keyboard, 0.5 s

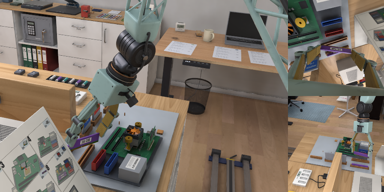R -144 574 832, -41 91 3, -57 -24 -79, 127. Base. Camera 682, 3 45 89, 100 -7 0

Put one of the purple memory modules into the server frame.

> d8 r17 w9 k16 e23 x10
